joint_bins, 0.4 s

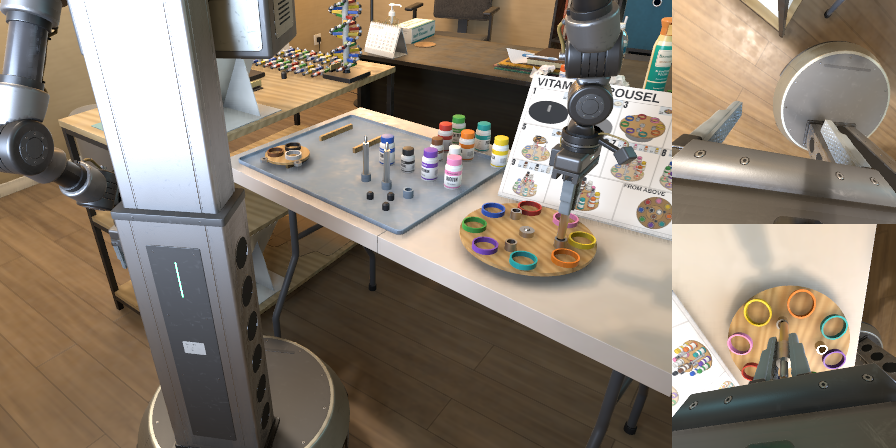R joints 50 104 -126 92 -15 7 20, 54 -710 846, 0 0 -100, -87 50 0, 15. L joints -39 4 -6 90 0 -47 1, 95 248 584, 8 -3 -100, -13 -99 2, 110. Torso joints 837. Base. Camera -934 -457 1373, 84 17 -51, 18 -98 -3

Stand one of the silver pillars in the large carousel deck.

128 126 127 126 129 129 129 1 128 128 128 128 128 128 128 255 128 128 128 128
